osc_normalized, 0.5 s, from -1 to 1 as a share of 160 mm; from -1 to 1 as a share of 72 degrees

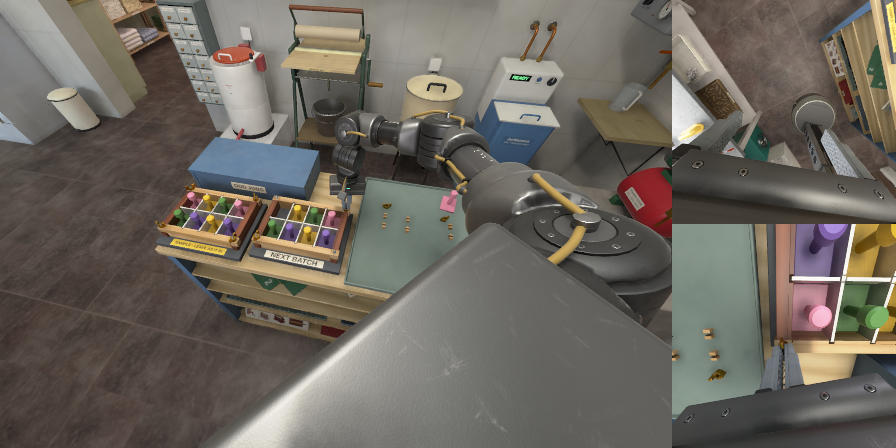R 558 -414 951, 0 0 -100, 58 82 0, 4. L 414 481 1359, 0 0 -100, 0 -100 0, 110. Base. Head -36 53. Camera 110 -44 1607, 49 -36 -80, -59 -81 0

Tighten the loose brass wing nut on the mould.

[0.000, 0.000, 0.000, -0.001, 0.002, -0.002, 0.32, 0.000, 0.000, 0.000, 0.000, 0.000, 0.000, -1.00, 0.000, 0.000, 0.000, 0.000, 0.000]
